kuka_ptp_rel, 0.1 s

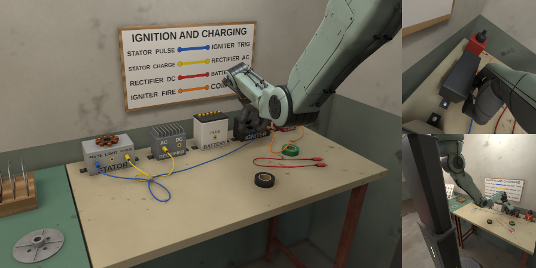R joints 14 30 64 -26 -86 84, 673 -222 36, 10 17 -98, -10 -98 -18, 0, tips 23 43 128, 25 66 130, 8 54 76, -13 52 67. Torso joints 735. Base. Camera -225 503 562, 79 -45 -42, -49 -87 1

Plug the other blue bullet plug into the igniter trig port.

SET_thumb({thumb_x -2.0, thumb_y -12.0, thumb_z 6.0})
SET_index({index_x -3.0, index_y 12.0, index_z 8.0})
